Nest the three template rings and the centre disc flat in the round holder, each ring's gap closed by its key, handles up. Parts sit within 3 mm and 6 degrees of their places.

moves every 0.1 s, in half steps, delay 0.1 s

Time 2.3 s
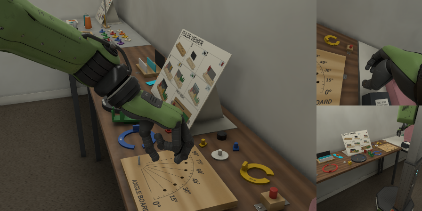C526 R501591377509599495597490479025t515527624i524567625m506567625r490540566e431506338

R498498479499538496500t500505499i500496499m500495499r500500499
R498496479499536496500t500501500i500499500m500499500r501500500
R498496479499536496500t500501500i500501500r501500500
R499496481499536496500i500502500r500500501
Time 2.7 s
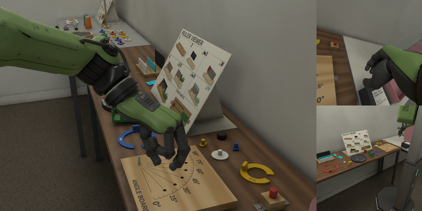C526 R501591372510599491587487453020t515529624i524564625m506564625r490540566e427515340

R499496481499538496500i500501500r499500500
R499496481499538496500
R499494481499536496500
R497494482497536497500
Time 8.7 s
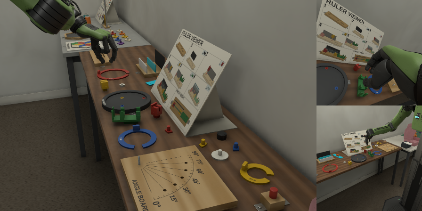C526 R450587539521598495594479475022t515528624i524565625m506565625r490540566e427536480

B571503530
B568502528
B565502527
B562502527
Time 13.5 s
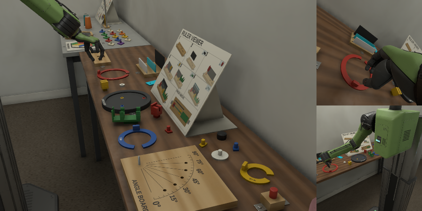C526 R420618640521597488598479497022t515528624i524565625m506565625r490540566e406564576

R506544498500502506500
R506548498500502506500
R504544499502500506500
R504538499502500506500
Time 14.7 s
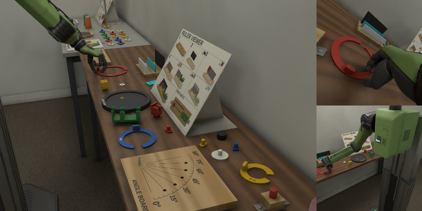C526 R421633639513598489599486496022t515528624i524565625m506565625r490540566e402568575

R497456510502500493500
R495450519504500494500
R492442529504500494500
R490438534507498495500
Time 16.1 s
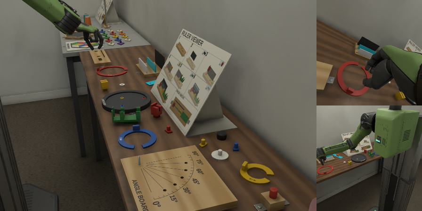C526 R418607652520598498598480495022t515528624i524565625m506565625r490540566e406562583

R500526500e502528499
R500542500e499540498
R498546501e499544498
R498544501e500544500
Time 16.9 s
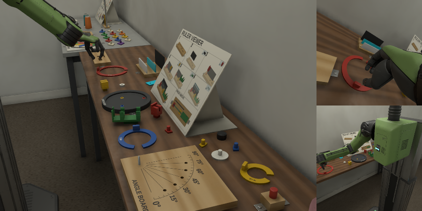C526 R418619652521598498598479495022t515528624i524565625m506565625r490540566e406575584

hold
hold
R500520500501498502500
R499540498502498506500
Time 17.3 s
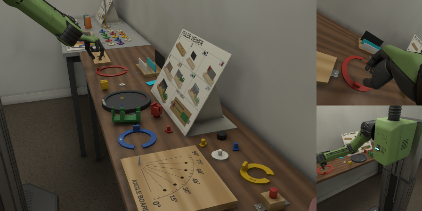C526 R418621652520598498598480495022t515528624i524565625m506565625r490540566e405575583

R501544497502500506500
R502540499500500506500
R500536500500498506500
R500532500
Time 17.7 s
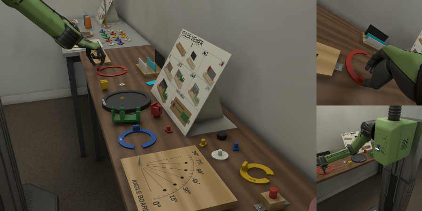C526 R418630652515599499599485496022t515528624i524565625m506565625r490540566e403578582

R499526498501500504500
R498520501
R500512500501500502500
hold
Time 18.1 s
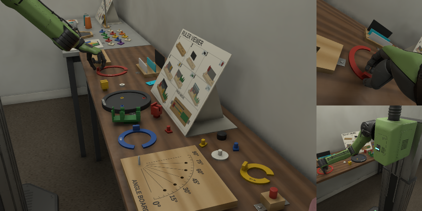C526 R418635652513599500599487496022t515528624i524565625m506565625r490540566e402579581

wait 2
Rt500505500i500496500m500495500
hold
Rt500505500i500495500m500495500
Rt500504500i500495500m500495500
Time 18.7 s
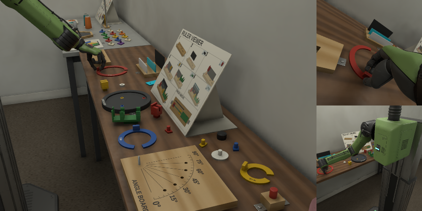C526 R418635652513599500599487496014t515532624i524562625m506561626r490540566e402579581

Rt500504500i500495500m500495500
Rt500504500i500495500m500495500
Rt500501500i500495500m500499500
Rt500503499i500499500m500498499
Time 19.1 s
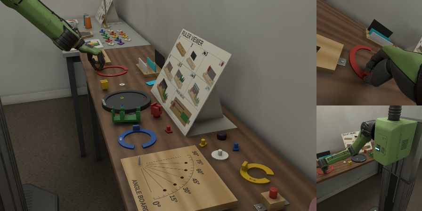C526 R418635652513599500599487496007t515535625i524557626m506557626r490540566e402579581

Rt501510496i499497498m500495497r500500498
Rt502517494i498494497m500492496r500500497
R500488500499500498500t502518494i498492497m500491496
R498466501500500494500r500500497
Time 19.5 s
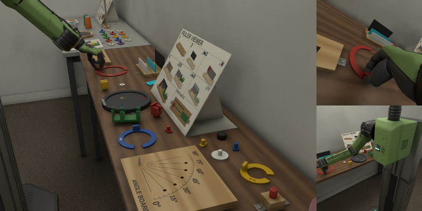C526 R418634652513599500599487496005t515536624i523557625m506556625r490540564e402579581

R501444497501498491500r500500497
R508434488499494486500t501515494
R513430484500492483500i499491496m499491495r500501497
R513432484500492483500
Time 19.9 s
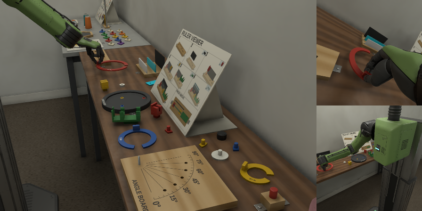C526 R420622651521598500598479499005t516537624i523557626m507557626r490540561e409573580

R510440487500492485500
R506450489501494487500i498492497r500501497
R505466491500496489500
R503484497
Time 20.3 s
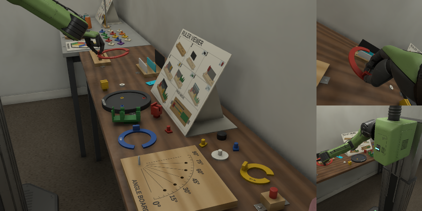C526 R422610648532595502595468504005t516537624i524557625m507556625r490542558e414566579

Rr500501499
hold
hold
Rt501515495r500499503
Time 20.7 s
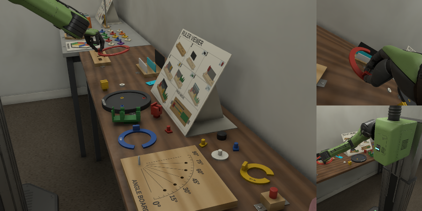C526 R422609648533595502594467504005t516537624i524557625m507556625r490543556e415566579

hold
hold
Rr500499502
Rr500498501
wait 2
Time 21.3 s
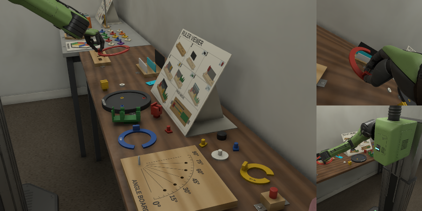C526 R422609648533595502594467504005t516537624i524557625m507556625r490540560e415566579

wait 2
B497500499
B489500496
B476500492
B464500488
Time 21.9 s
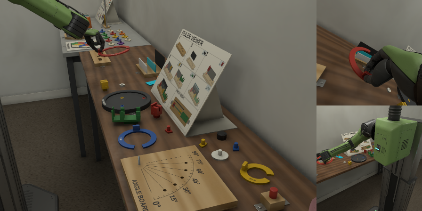C526 R424609645533594501594467504005t516537624i524557625m507556625r490540560e416566573

B453501485
B445501483
B440501482
B437501481
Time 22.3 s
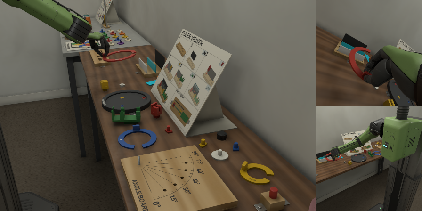C526 R435609618533595500595467499005t516537624i524557625m507556625r490540560e424566546

R499498498 B436501479
B438501480
B442501481
B450501484
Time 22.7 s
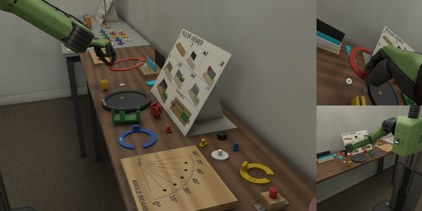C526 R446609583533595498594467493005t516537624i524557625m507556625r490540560e431566513

B459501487
B470500491
B482500495
hold
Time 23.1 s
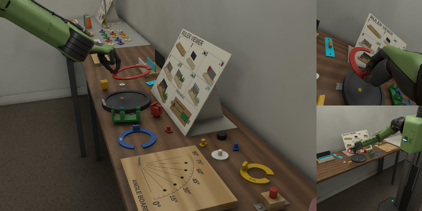C526 R452609563533595497594467490005t516537624i524557625m507556625r490540560e434566496

hold
hold
hold
hold
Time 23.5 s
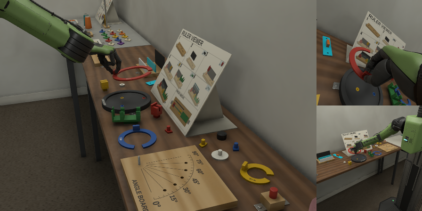C526 R452609563533594497594467490005t516537624i524557625m507556625r490540560e434566496

hold
hold
hold
hold
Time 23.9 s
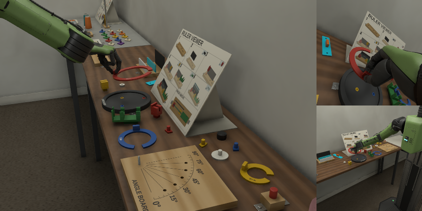C526 R452609562533594497594467489005t516537624i524557625m507556625r490540560e434566495

hold
R500500500
R500508500e500510500
R498518501e500520500
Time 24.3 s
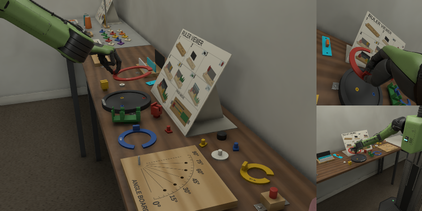C526 R452609562533595497594467489005t516537624i524557625m507556625r490540560e434567495

R498520501e499518498
hold
hold
R499498498
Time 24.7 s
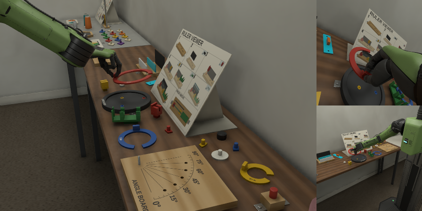C526 R452613562532595497594467490005t516537624i524557625m507556625r490540560e434569496

hold
hold
R494508485501492497500
R488516470501484497500
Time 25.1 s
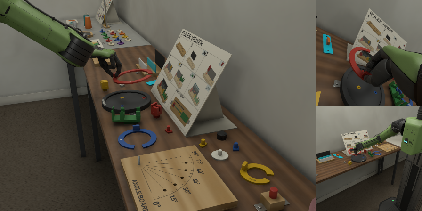C526 R452613562533594497594467490005t516537624i524557625m507556625r490540560e435569494

R483520457501478497500
R482520449501472497500
R480522445500470500500
R479522448497470503500
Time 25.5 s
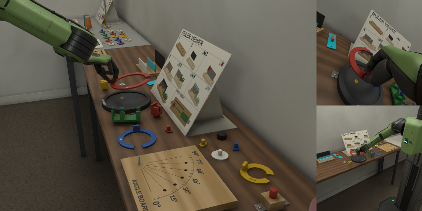C526 R449617552534594504594466507005t516537624i524557625m507556625r490540560e442557484

R486524460496474506500
R493528472497478508500
R498526484497482510500
R498522490497486508500
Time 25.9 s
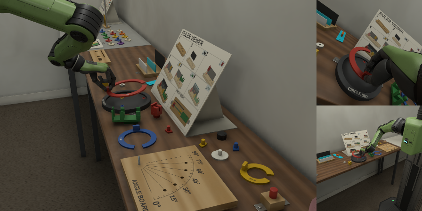C526 R446623545528596509592470526005t516537624i524557625m507556625r490540560e447543484

R500514494498492505500
hold
hold
hold
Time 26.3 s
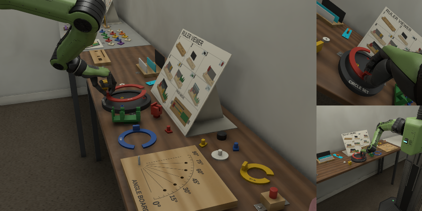C526 R446625544525596509591474531005t516537624i524557625m507556625r490540560e448541485

R499514503499504503500
R497526503496506506500
R497524503498504505500
R499512503499502503500
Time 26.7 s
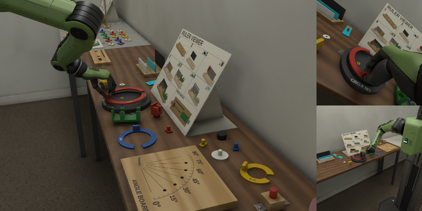C526 R446629544522597507593477529005t516537624i524557625m507556625r490540560e445549480

R501508502
R500508500499500503500
R500506500
R500506500
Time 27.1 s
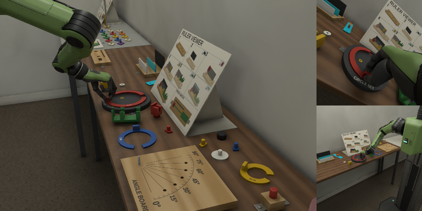C526 R446631544521598506593479528005t516537624i524557625m507556625r490540560e444551479

hold
Rr500499502
Rt501510497m499492496
Rr500499501
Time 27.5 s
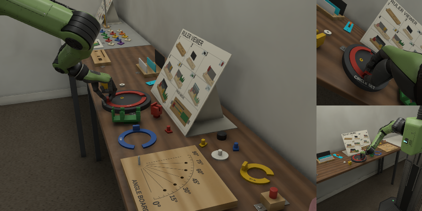C526 R446631544520598506594479528005t515537624i524557625m507557625r490539561e443551479

R500498500r500498501
R500488500501498497500
R499478498502498495500
R497480499t501512496r501499502
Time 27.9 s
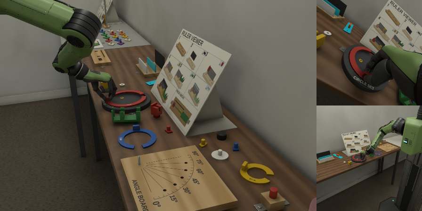C526 R446629544522597507593477529005t516536624i523557625m507556625r490537562e445548480

hold
R500498500
hold
hold
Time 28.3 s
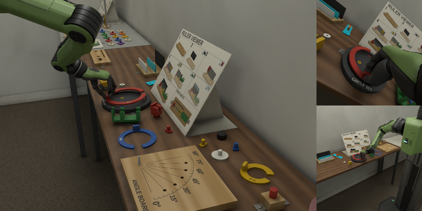C526 R446628544522597507593476529005t516536624i523557625m507556625r491536564e445547481

R500502500
R502504499501502502500
R502506499
R503506501501500502500
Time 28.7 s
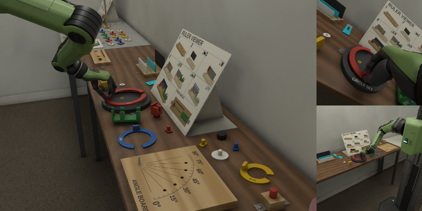C526 R446629544522597507593477528005t516536624i523557625m507556625r491536564e445548480

R503508501
R500508500498500501500
R500506500
R500506500501500502500
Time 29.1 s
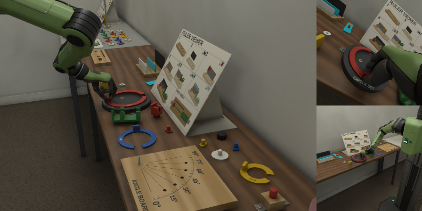C526 R446631544521598506593479528005t516536624i523557625m507556625r491536564e444550479

hold
Rr500498501
Rt501509497
hold
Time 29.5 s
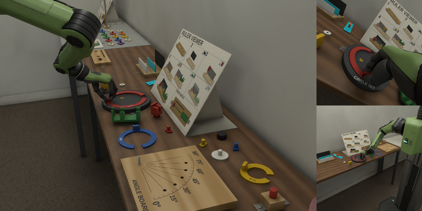C526 R446632544520598507594479528005t516537624i524557625m507557625r491535565e444550479

Rt501506498i499494498m499494497r500499501
Rt500502499i500498499m500498499r500501500
Rt500499500i500501500m500501500
Rt500498500i500502500m500502500
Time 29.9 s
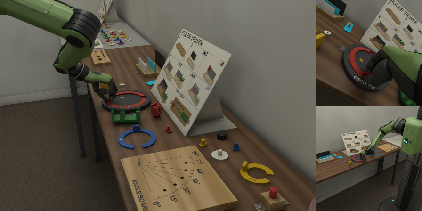C526 R446632544520598507594479528006t516536623i524558625m507558626r491535565e444550479

Rt500496501i500503500m500503500
hold
Rt500495501
hold
R500498500t500494501
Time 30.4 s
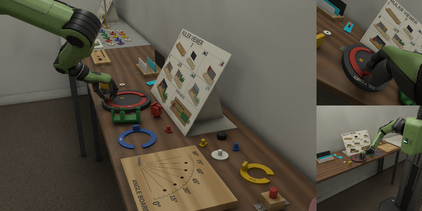C526 R446632544520598507594479528010t516536623i524561625m507561626r491535565e444550479

R497484499500500496500t500493501
R497468499501502491500
R498456501504502488500t500499500m500502500r500502500
R498450501505500485500i500501500r500503501
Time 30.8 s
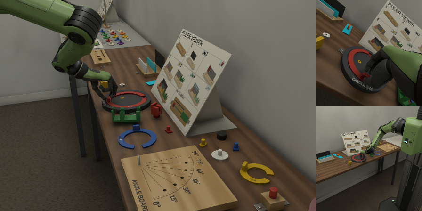C526 R446627544524597508593475527016t515530624i524561625m507561626r491535565e446545483

R498450501505500485500r500504501
R497458499504500488500
R497474499503500492500m499500500
Rr499501500
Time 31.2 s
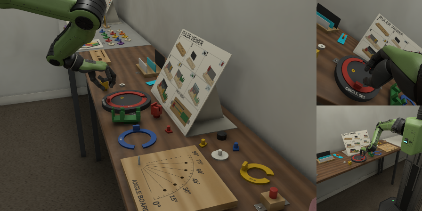C526 R446617544533594511590465527016t516531624i524562625m507563626r491539566e449537490

hold
hold
Rt499500500 B496500500
B484500500
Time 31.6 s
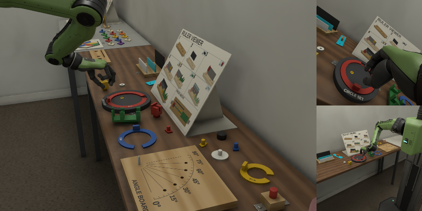C526 R446617544533594511590465526016t516531624i524562625m506563626r490540566e449537489

B468500500
B456500499
B450500498
B450500499
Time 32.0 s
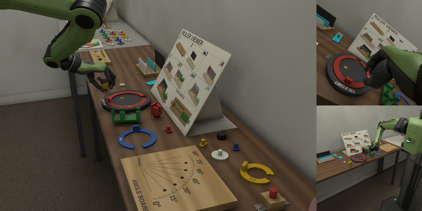C526 R448617530533594511590465526017t515531624i524562625m506563626r490540566e451537472

B458500499
B472500499
B488500500
hold
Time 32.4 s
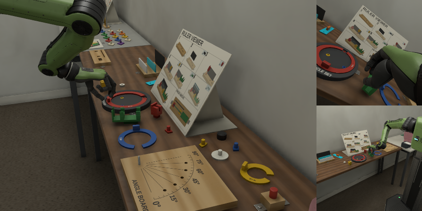C526 R450616513533593512590465526017t515531624i524562625m506563626r490540566e453537459

hold
hold
hold
hold
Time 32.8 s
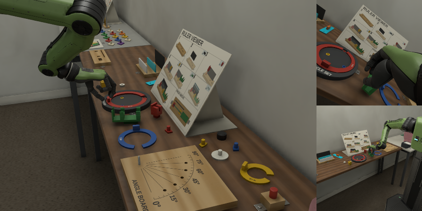C526 R450617514533594511590465526017t515531624i524562625m506563626r490540566e453537459

hold
hold
hold
hold
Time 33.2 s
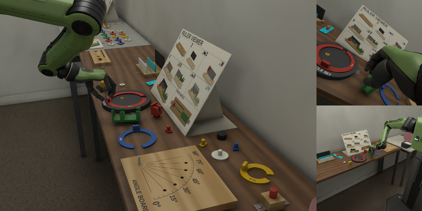C526 R450617514533594511590465526017t515531624i524562625m506563626r490540566e453537459

hold
R500490500e500490500
R500474500e500474500
R500458500e501460502
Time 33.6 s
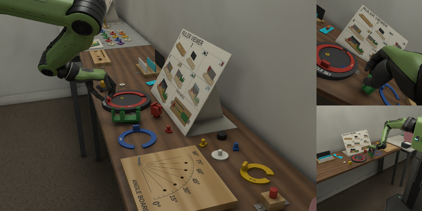C526 R450615514534594511590465526017t515531624i524562625m506563626r490540566e453535459

R500448500e501452504
R500442500e501448508
R500448500e502452506
R500452500e501454502
